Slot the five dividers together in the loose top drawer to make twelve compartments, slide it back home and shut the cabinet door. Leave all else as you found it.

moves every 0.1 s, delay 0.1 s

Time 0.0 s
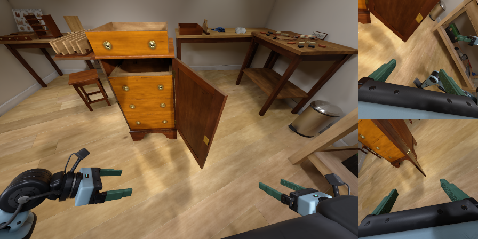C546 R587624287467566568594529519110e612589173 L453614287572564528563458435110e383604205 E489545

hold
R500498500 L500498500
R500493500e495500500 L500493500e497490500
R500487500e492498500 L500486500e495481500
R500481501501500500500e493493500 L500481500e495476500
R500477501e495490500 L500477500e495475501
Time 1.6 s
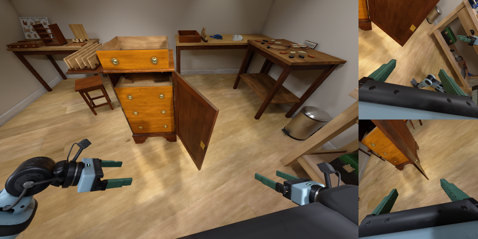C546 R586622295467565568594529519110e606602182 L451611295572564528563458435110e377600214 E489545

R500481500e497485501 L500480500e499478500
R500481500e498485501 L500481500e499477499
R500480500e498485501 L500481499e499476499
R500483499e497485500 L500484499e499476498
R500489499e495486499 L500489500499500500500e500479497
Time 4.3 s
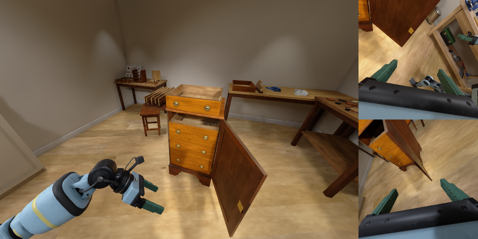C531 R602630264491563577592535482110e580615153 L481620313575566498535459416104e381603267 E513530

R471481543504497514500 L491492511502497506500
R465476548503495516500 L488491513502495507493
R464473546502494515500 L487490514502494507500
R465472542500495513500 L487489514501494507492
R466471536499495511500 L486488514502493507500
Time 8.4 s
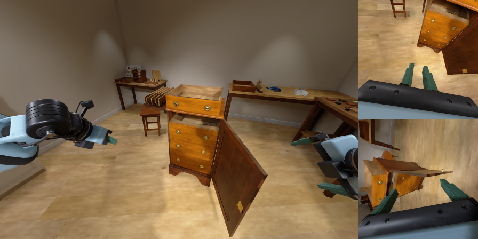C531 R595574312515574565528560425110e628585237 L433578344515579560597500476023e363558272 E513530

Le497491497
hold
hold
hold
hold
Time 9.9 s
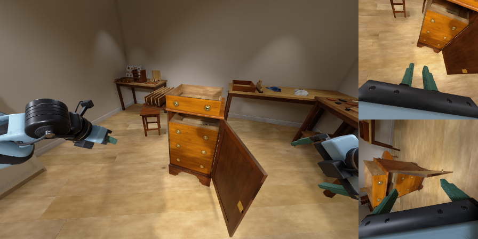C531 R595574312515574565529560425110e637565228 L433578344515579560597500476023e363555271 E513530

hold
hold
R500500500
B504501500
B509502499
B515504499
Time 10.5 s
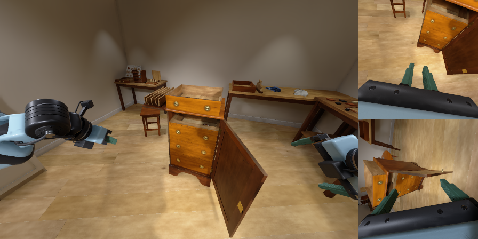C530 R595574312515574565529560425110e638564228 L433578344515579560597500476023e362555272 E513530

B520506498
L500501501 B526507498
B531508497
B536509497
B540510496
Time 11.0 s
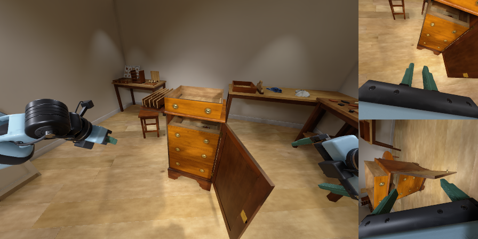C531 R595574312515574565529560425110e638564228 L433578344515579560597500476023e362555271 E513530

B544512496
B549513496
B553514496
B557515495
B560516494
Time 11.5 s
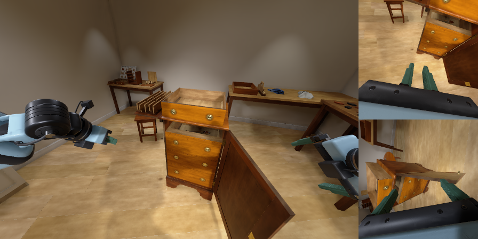C531 R595574312515574565529560425110e638564228 L433578344515579560597500476023e362555271 E513530

B562516494
B565517494
B568517494
B569518494
B570518494
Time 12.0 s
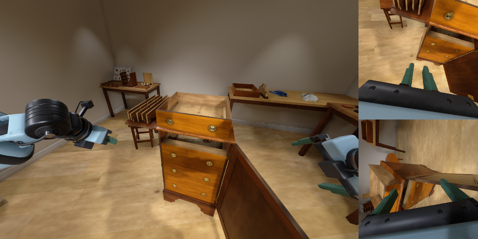C531 R595574312515574565529560425110e638564223 L433578344515579560597500476023e362555267 E513530

B571519494
B571519494
B571519494
B570518494
B569518494
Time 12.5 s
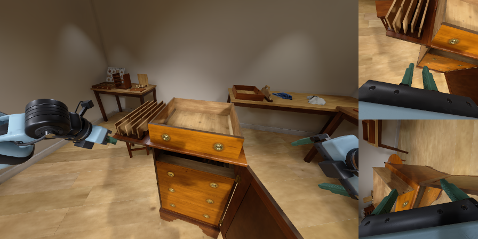C531 R595574312515574565529560425110e638564224 L433578344515579560597500476023e363555267 E513530

B568517494
B567517494
B565517494
B561516495
B558515495
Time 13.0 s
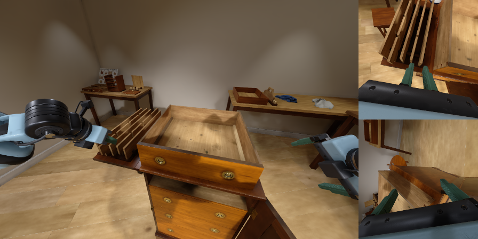C531 R595574312515574565529560425110e638564227 L433578344515579560597500476023e363555271 E513530

B554514495
B551513495
B547513496
B543512497
B538510497
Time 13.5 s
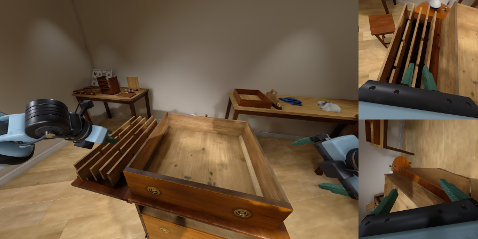C531 R595574312515574565529560425110e638564227 L433578344515579560597500476023e362555271 E513530

B533508497
B527507497
B522506498
B517505499
B512503499
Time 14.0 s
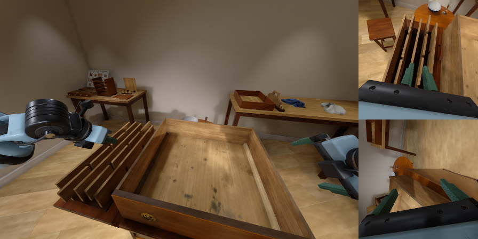C531 R595574312515574565529560425110e638564226 L433578344515579560597500476023e363555270 E513530

B507501499
hold
hold
hold
hold
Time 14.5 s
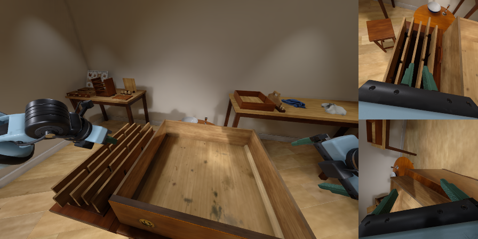C531 R595574312515574565529560425110e638564227 L433578344515579560597500476023e363555271 E513530

hold
hold
hold
L505507499
L510513500
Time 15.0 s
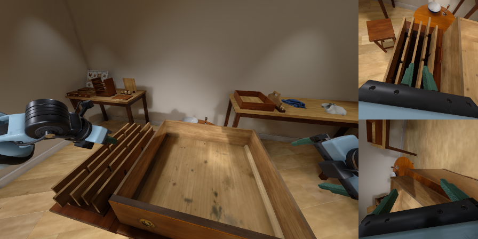C531 R595574312515574565529560425110e638564227 L435580344515579560597500476023e363555271 E513530

L512517502
L512518503500500499500
L509519507
L506520512
L504520515
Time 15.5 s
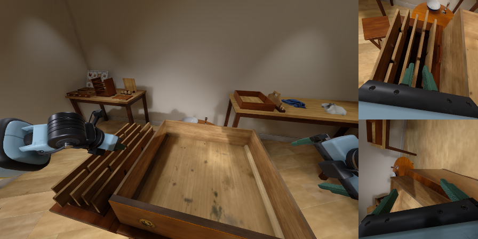C531 R595574312515574565529560425110e638564227 L439590348515579560597499476023e366560276 E513530

L504519515
L503518514
L503518514
L503517513
L503514510
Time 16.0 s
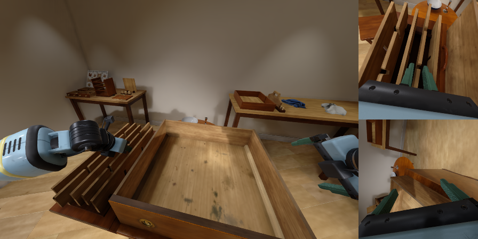C531 R595574312515574565529560425110e638564227 L441599355515579560597499476023e369565280 E513530

L501508506
hold
hold
L500500500500500500477
L500500500
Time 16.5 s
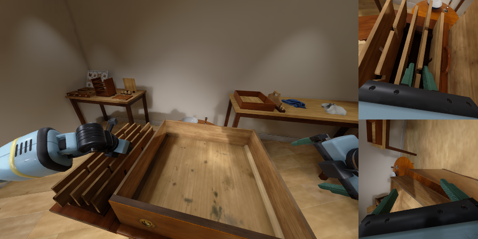C531 R595574312515574565529560425110e638564227 L441601356515579560597499476013e370566280 E513530

hold
hold
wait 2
L500489500
L500477500
L500464500
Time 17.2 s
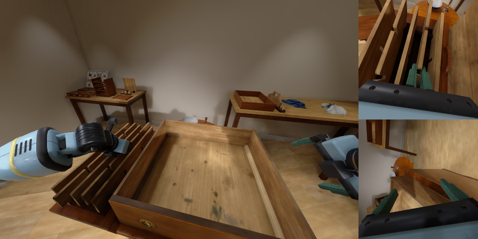C531 R595574312515574565529560425110e638564227 L441598356515579560597499476009e370565281 E513530

L500457500e502485506
L500451500
L501450500
L507451500500504500500
L516455500500508500500
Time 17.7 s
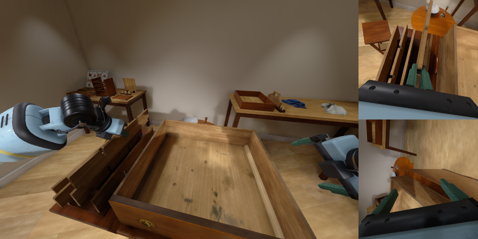C531 R595574312515574565529560425110e638564227 L442573356516579559597499475009e373557286 E513530

L525471499501512500500
L533488498501516500500
L536498498500517500500
L536500498500518499500e515500513
L536500498500518499500e514500512
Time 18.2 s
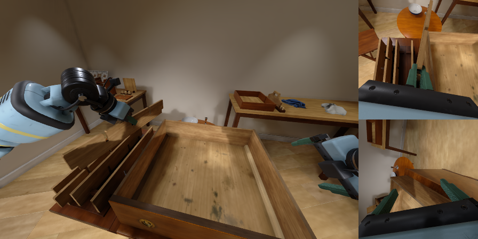C531 R595574312515574565529560425110e638564227 L458563355531579553587499450009e381556294 E513530

L536500497500518500500
L536500497500518500500
L536500497501517499500
L535500497501517499500
L535500496500518500500
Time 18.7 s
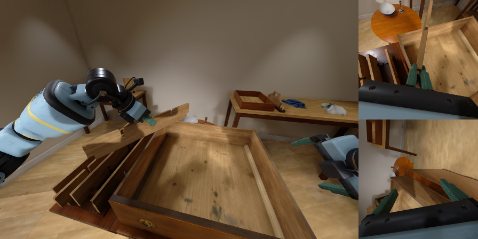C531 R595574312515574565529560425110e638564227 L480563353549578538562499422009e392557302 E513530

L535500496500518500500
L535500497500517500500
L535500497500517500500
L535500496500518500500
L534500496500518499500
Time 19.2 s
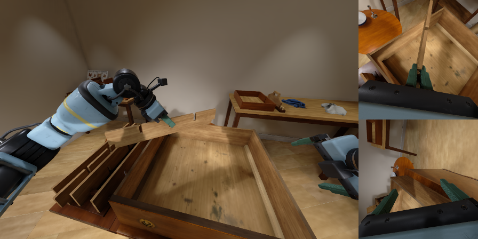C531 R595574312515574565529560425110e638564227 L497564352558579521535499406009e407558309 E513530

L534500496500517499500
L534500496500517500500
L534499496501517500500
L533499496501517500500
L532501496500517500500
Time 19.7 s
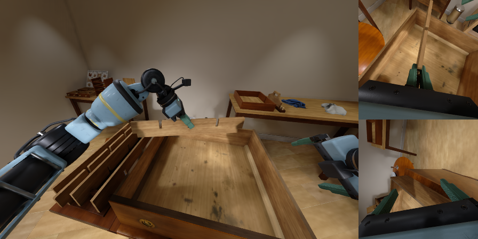C531 R595574312515574565529560425110e638564227 L517564349562579499499500400009e426557313 E513530

L531504496500516499500
L527508497500514499500
L517513498500509500500
L506516500
L500511500
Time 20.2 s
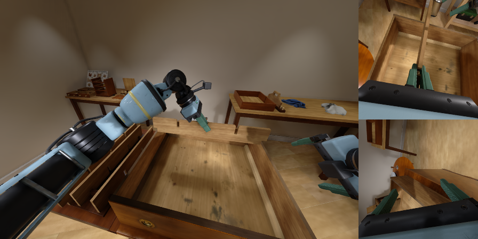C531 R595574312515574565529560425110e637564227 L529569348561578486478500403009e439557314 E513530

hold
L500500500
hold
hold
hold
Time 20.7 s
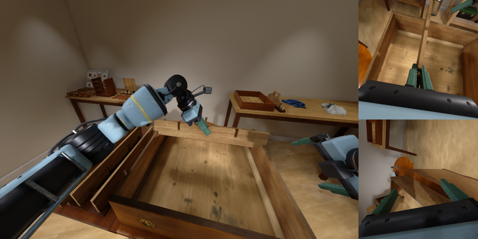C531 R595574312515574565529560425110e638564227 L529571348561578486478500402009e438558314 E513530

L501504499
L502510499
L501514499
L500515500
L500518500
L500522500
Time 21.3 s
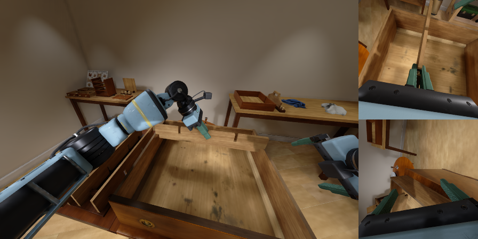C531 R595574312515574565529560425110e638564227 L530578348561578486478500402009e438563314 E513530

L500527500
L500532500
L500531499
L500528499
L500522500
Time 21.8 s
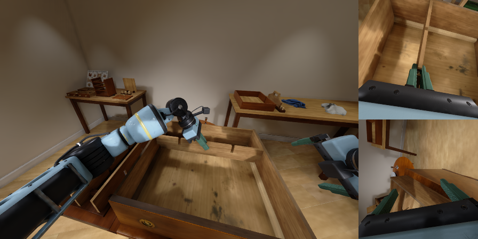C531 R595574312515574565529560425110e638564227 L530594348561578486478500402009e436571312 E513530

L500515500
L500507500
hold
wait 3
L499501500
L499503500
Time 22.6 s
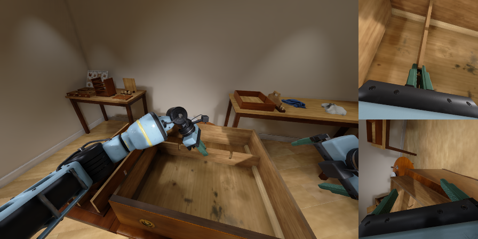C531 R595574312515574565529560425110e638564227 L530599348561578486478500402009e436573311 E513530

hold
L500501500500499500515
hold
hold
hold
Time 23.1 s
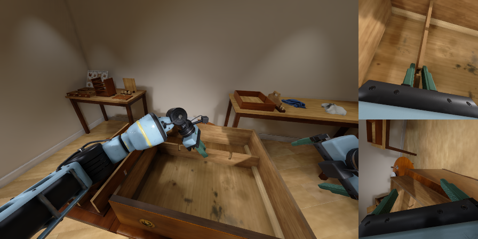C531 R595574312515574565529560425110e638564227 L530600348561578487479500402024e435574311 E513530

L499498500
L497489501
L495477502
L493466502
L492458501
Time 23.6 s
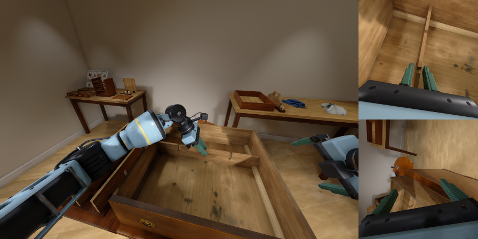C531 R595574312515574565529560425110e638564227 L528593349561578487479500402024e434569312 E513530

L490454501501499501500
L486454501500497501500
L475467500500491500500
L464482500500485500500
L458493499500483500500
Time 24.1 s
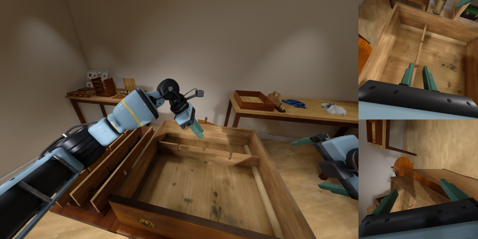C531 R595574312515574565529560425110e637564227 L518572349561579493489500401024e424561313 E513530

L458497498500483499500
L459500498500482499500
L459500498500482500500
L459499498499483500500
L459500498499483500500
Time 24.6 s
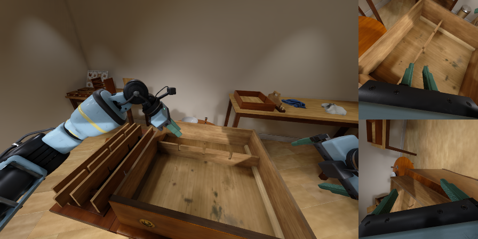C531 R595574312515574565529560425110e638564227 L495570348561578515523501403024e400563305 E513530

L458500498500482500500
L458500498500482500500
L458500498500483501500
L458499498500483501500
L457500498500482500500e468492473
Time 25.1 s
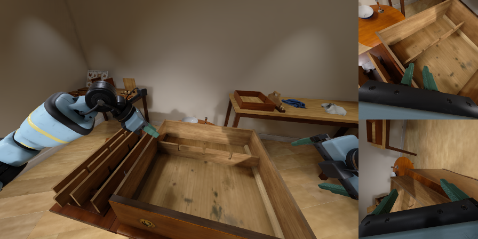C531 R595574312515574565529560425110e638564227 L470570347551578535557500418024e381561293 E513530

L457500497499482500500
L457499497499482500500
L457500497500483500500
L457500497500483500500
L457500497500482500500
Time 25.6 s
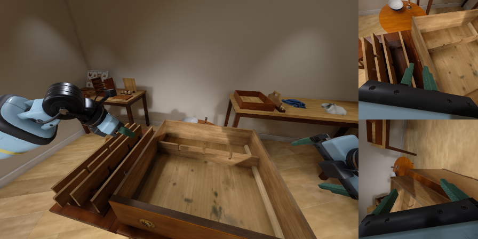C531 R595574312515574565529560425110e638564227 L446570345537578550581499441024e367557278 E513530

L456500497500482501500
L457500497500482501500
L458505497500483500500
L460512497500484500500
L471525497500488500500
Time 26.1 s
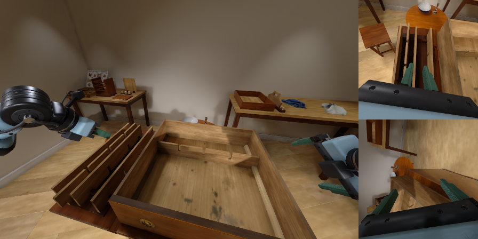C531 R595574312515574565529560425110e638564227 L425571343521578559595499468024e358552261 E513530

L485534498500494500500
L494531499
L498522500500499500500
L500512500
L500504500
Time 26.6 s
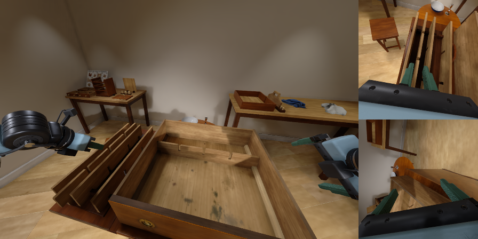C531 R595574312515574565529560425110e638564227 L419586343515578561597499477024e356550256 E513530

hold
hold
hold
L502508506
L503516512
L504520515499500500500
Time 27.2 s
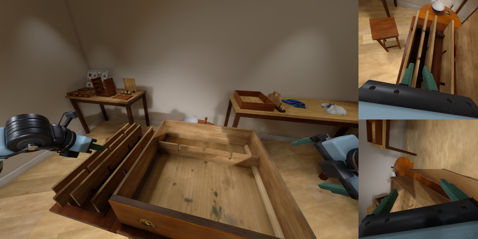C531 R595574312515574565529560425110e638564227 L419589345515578560597499477024e357552258 E513530

L503519515
L504519514
L503518512
L503514511
L502512509
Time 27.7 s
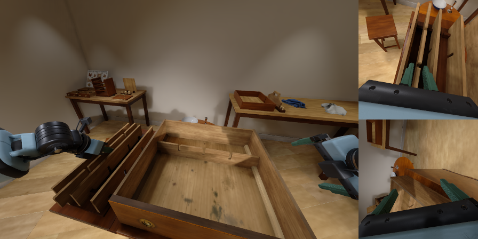C531 R595574312515574565529560425110e638564227 L421598352515579560597499477024e359558264 E513530

L501507505
hold
L500500500
L500500500500500500476
hold
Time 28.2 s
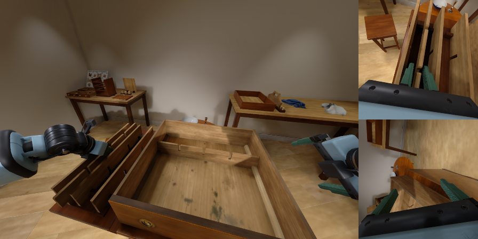C531 R595574312515574565529560425110e638564227 L421601354515579560597499477023e360559265 E513530

hold
hold
hold
hold
L500489500
L500476500
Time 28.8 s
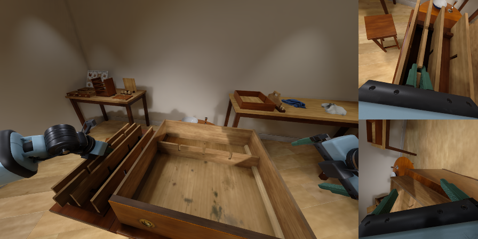C531 R595574312515574565529560425110e638564227 L421600354515579560597499477009e360558265 E513530

L500464500e501491503
L500458500
L500452501
L502450500
L509450498500503500500
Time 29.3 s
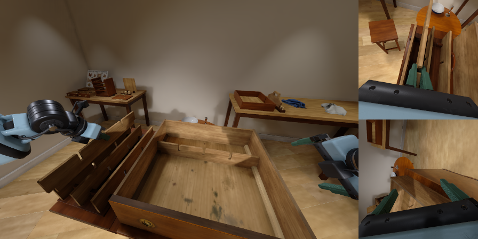C531 R595574312515574565529560425110e638564227 L422573354516579560597499476009e361555269 E513530

L517456495500508500500
L528471491500512500500
L537487487501516500500
L542497486501518500500e508501513
L542500485500518500500e509501514
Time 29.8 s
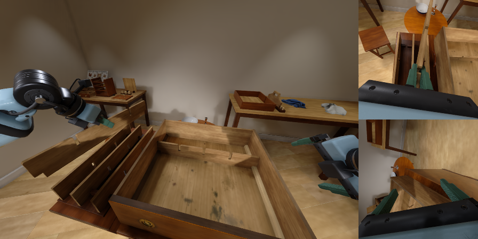C531 R595574312515574565529560425110e638564227 L438563348529579555589500454009e366554277 E513530

L541500485500518500500e512501516
L541500485500518499500
L541501485500518499500
L541501485500518500500
L541500484500518500500
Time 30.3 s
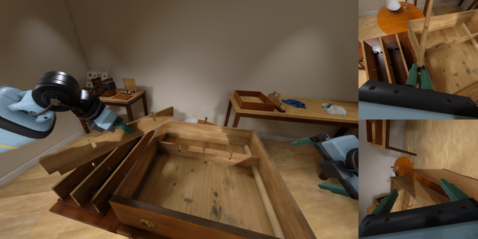C531 R595574312515574565529560425110e638564227 L460564340546579542568500426009e374557287 E513530

L540500484500518500500
L540500484500518500500
L540500484500518500500
L540500484500518499500
L540500484500517499500
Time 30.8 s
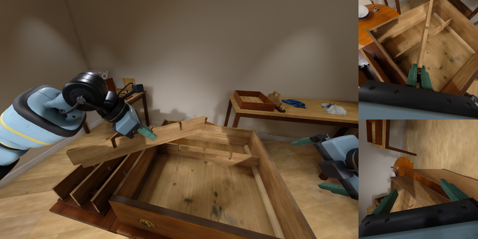C531 R595574312515574565529560425110e638564227 L482564331557579524539500408009e387559298 E513530

L539500484500517500500e528500518
L539500484500518500500
L539500484500518500500
L539500484500517500500
L539500484500517499500
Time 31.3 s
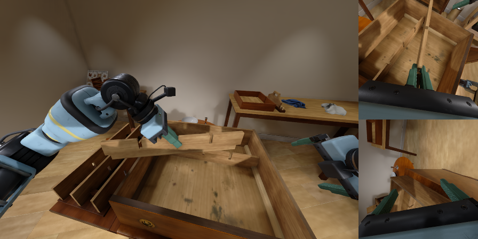C531 R595574312515574565529560425110e638564227 L506564322561579501503500400009e405560308 E513530

L538500484500518499500
L535504485500517500500
L530508487500514500500
L518513492500508500500
L507516497500503500500
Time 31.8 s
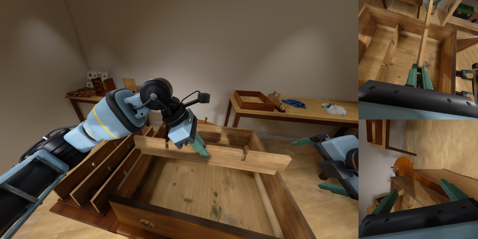C531 R595574312515574565529560425110e637564227 L521569316560579487478500402009e421562312 E513530

L501511499
hold
L500500500
L500500500
hold
